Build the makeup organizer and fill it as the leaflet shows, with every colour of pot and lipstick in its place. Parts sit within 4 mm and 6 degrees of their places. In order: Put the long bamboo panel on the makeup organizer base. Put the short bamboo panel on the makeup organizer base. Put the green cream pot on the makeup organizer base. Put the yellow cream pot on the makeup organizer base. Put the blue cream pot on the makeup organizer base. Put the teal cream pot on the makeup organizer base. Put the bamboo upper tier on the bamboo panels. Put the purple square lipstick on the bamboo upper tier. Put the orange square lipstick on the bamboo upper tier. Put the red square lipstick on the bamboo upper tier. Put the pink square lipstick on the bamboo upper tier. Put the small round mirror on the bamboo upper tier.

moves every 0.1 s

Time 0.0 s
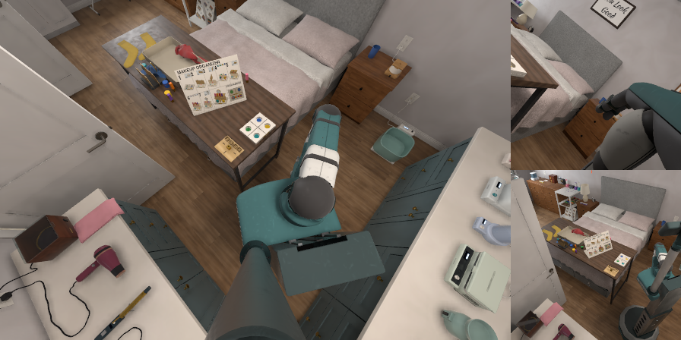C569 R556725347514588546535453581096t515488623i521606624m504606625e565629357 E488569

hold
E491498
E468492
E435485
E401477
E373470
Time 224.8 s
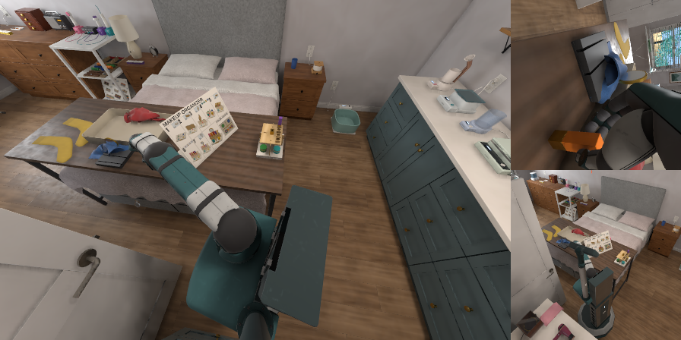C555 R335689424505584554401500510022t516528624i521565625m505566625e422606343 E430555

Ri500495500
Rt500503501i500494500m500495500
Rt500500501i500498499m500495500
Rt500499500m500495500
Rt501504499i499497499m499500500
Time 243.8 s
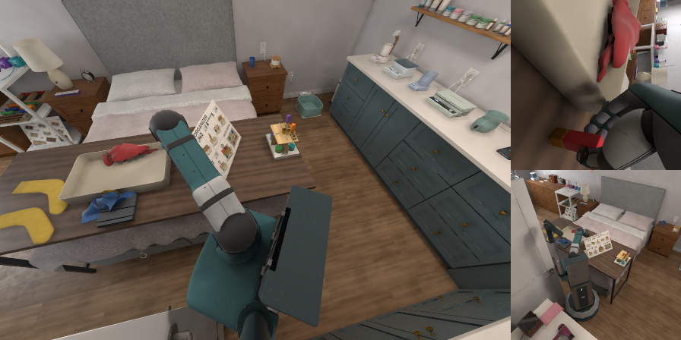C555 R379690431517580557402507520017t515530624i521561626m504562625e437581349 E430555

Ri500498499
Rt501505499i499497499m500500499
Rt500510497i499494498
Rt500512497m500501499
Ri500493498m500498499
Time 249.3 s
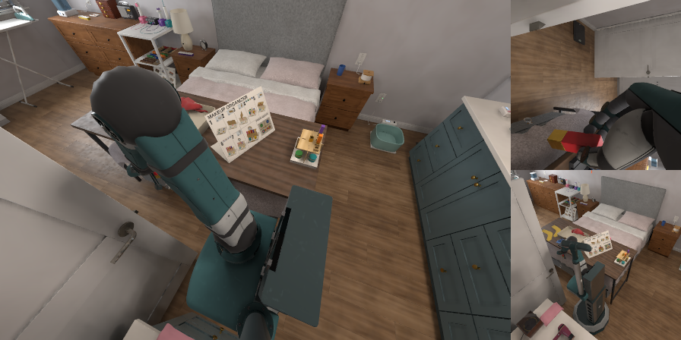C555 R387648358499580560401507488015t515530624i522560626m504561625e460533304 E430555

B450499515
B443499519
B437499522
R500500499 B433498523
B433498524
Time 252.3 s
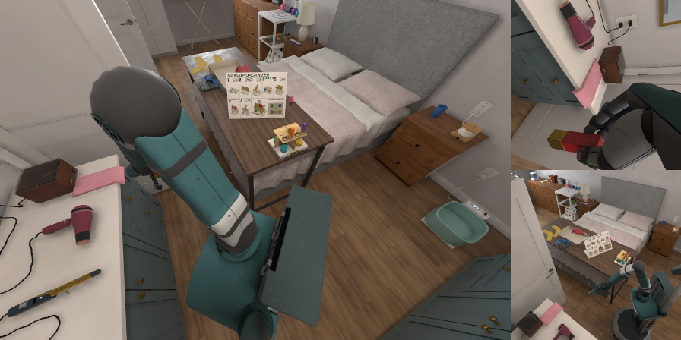C555 R386648358498580560401507488015t515530624i522560626m504561625e461533303 E430555

B445497548
B452497540
B459498534
B467498527
R499501501 B475499518
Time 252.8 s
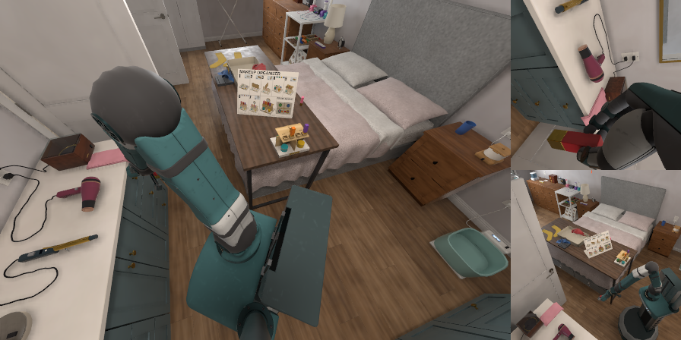C555 R386648358498580560401507488015t515530624i522560626m504561625e461533303 E430555

B484499510
R499501502 B493499504
hold
R499500501
hold
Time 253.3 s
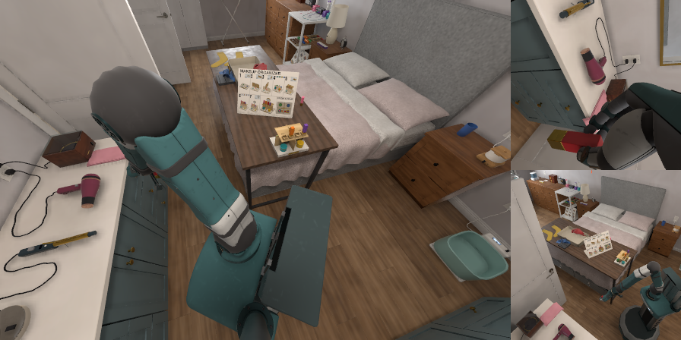C555 R386648358498580560401507488015t515530624i522560626m504561625e462533303 E430555

hold
hold
hold
hold
hold
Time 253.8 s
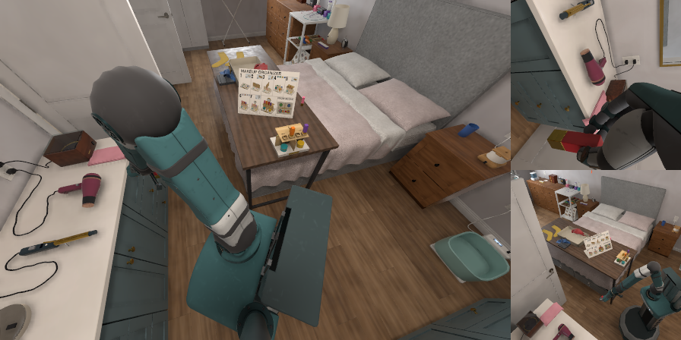C555 R386648358498580560401507488015t515530624i522560626m504561625e461533303 E430555

R510499505500502500500 B500500500
R522498510500505500500
R536496516500509501500
R544495521500511501500
R549495524500513500500
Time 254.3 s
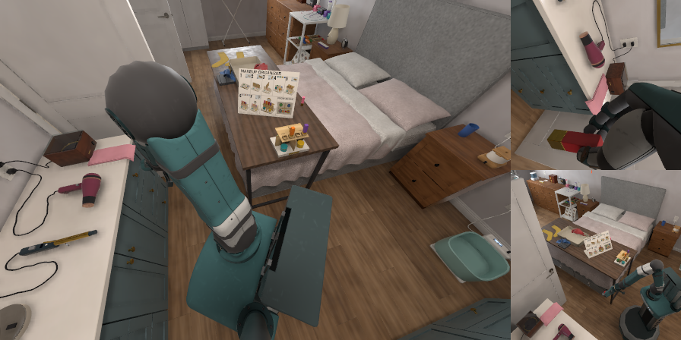C555 R401646365505580559400506501015t515530624i522560626m504561625e468531302 E430555

R551495527500514500500
R551495529501514500500
R551495530501515500500
R551494531501515500500
R551494533500516500500t500508498i499492498m501497499
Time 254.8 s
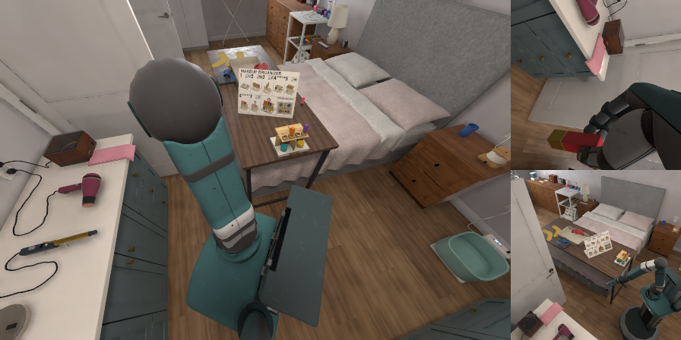C555 R427644379519580557404505526015t515530624i522560626m504561625e476529300 E430555

R550494535500516500500
R549495538501516500500
R549495538501515500500
R549494537501515500500
R550494535501514500500
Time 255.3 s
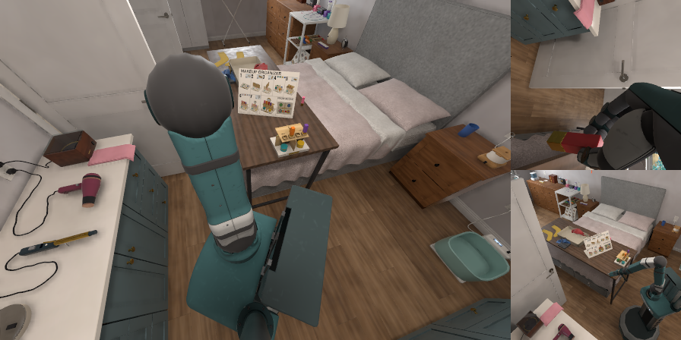C555 R450641397533580550414503551015t514530624i521559626m505561625e479530303 E430555

R552494533501514500500
R554495530501514500500
R555495527501514500500
R556495525501514500500t502509498i500493497
R557495523500513499500
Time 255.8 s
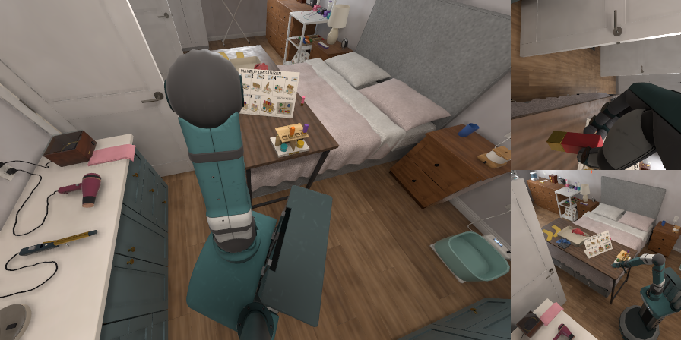C555 R476639410543580541429502570015t514530625i521559626m505561625e483531308 E430555

R557495521500513499500
R557495521501513500500
R557495521501513500500
R557495521501512499500
R557496521501511499500
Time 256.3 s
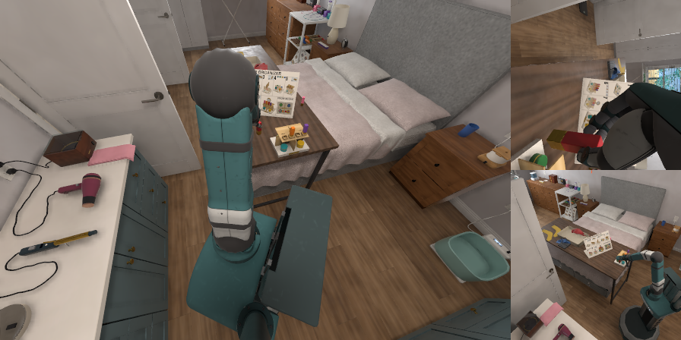C555 R504636420551580531446502584015t514530625i522559625m505561625e488533315 E430555

R557496521501511499500
R557496521501511500500
R557496520501510500500
R557496520501509499500
R556497520500509499500
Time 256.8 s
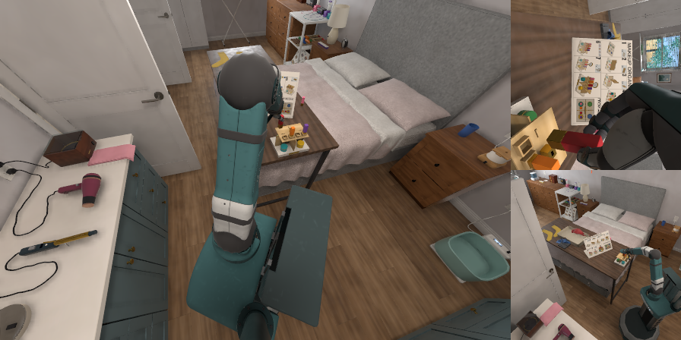C555 R532634431556580522461501592015t514530625i522559625m505561625e496537324 E430555

R556497521500509500500
R555499521501508500500
R552509519501507499500t503509498i499494498
R546522516501506499500
R531536511501504499500
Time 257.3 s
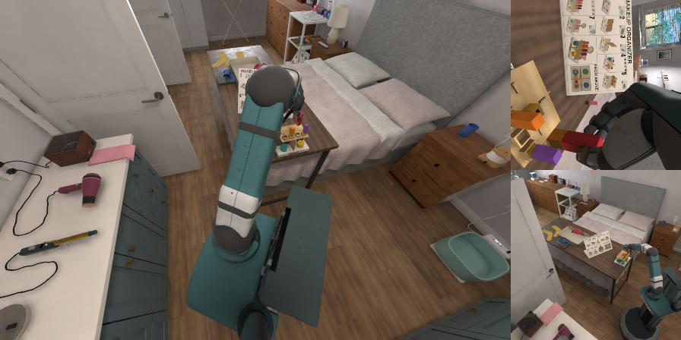C555 R558640440558580515474501597015t515530625i521559626m505560625e507547336 E430555

R516544506
R505539502
R502528500
R500515499500500500500
hold
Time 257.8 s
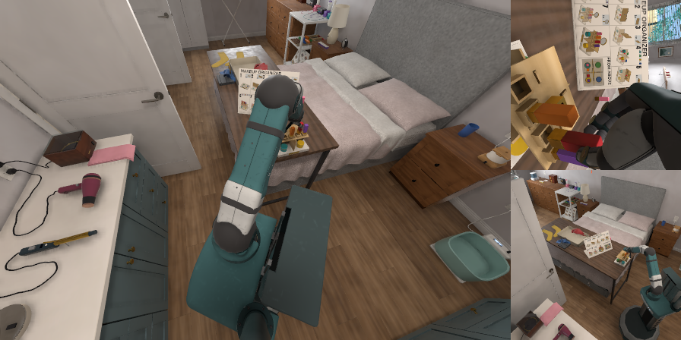C555 R560655441559580515475501597015t515530625i521559626m505560625e511555344 E430555

hold
hold
R500503502499501502500
R501506503498502503500
hold
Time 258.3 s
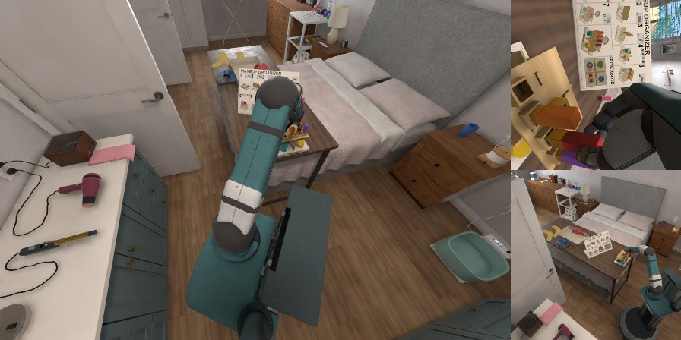C555 R560656442557581513476502597015t515530625i521559626m505560625e512556345 E430555

R500501501
hold
hold
R500502500
R500504500
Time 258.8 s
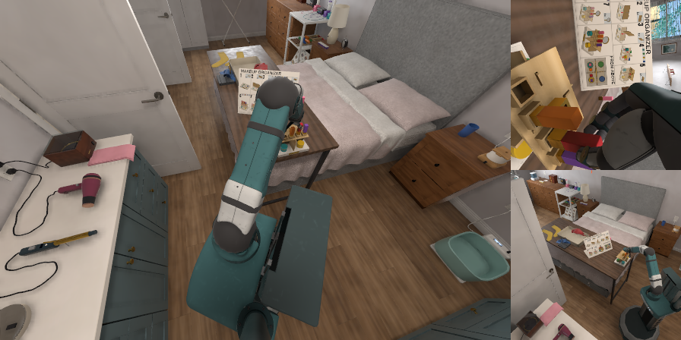C555 R560657442557581513476502597015t515530625i521559626m505560625e512556345 E430555

R500505500t500509497
R500505500
hold
hold
hold
R499502500
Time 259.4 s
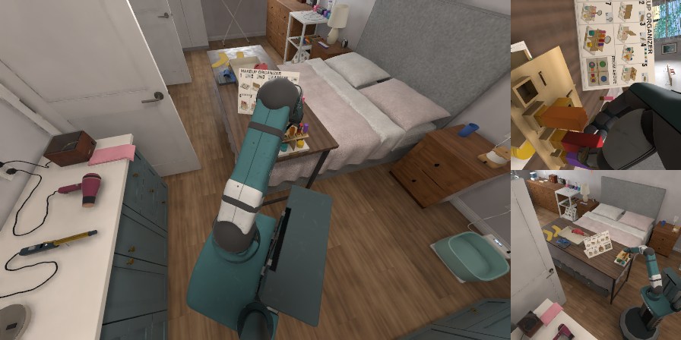C555 R560658442557581513476501597015t515530624i521559626m505560625e512557346 E430555

R499505500
R500507499500501501500
R500506499t501507499i500495499m500499500
Rt500502500i500498500
Rt500499500i500501500m500501500
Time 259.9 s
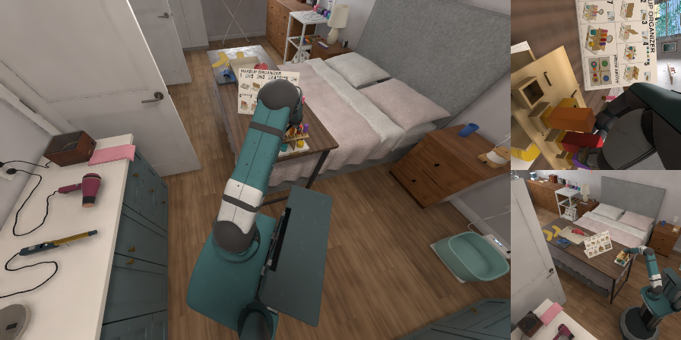C555 R560661442556582512477501597015t514529624i521560626m505561625e513558347 E430555

Rt500497500i500503500m500503500
Rt500495500i500505500m500505500
Rt501495500i500509499m500506500
R500500500t501499500i500506500
Ri500503500
